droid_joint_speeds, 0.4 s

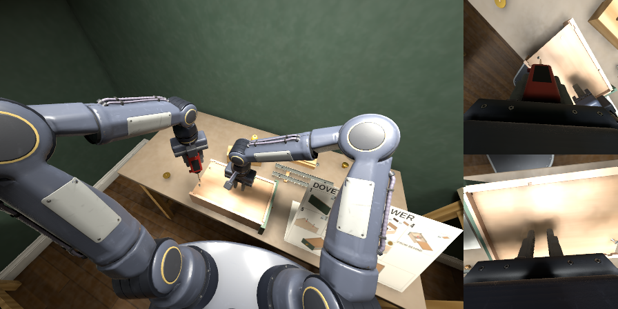R joints -11 55 34 101 -54 59 91, 395 41 940, 0 0 -100, 25 97 0, 22. L joints 11 14 22 109 -28 64 -125, 402 215 1069, 0 0 -100, 51 -86 0, 42. Torso joints 575. Base. Camera 48 14 1583, 62 11 -78, 17 -99 0

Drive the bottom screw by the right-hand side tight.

[0.00, 0.00, 0.00, 0.00, 0.00, 0.00, 0.00, 0.80, 0.03, 0.03, -0.03, 0.07, -0.04, -0.11, 0.00, 0.71, 0.000, 0.000, 0.000, 0.000]
